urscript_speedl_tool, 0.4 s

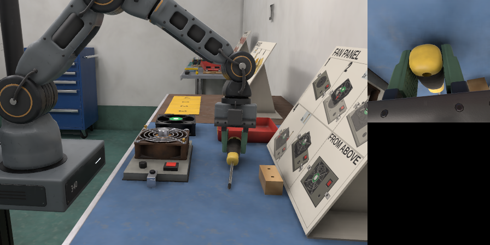R 122 257 769, -2 99 -13, 98 -1 -19, 32. Base. Camera 288, 0 25 97, 100 -1 0

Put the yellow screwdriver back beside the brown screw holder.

speedl(in_tool([0.011, -0.001, 0.020, 0.01, 0.14, -0.01]), a=5)
rq_move(176)
set_base([0.000, 0.000, 0.000])
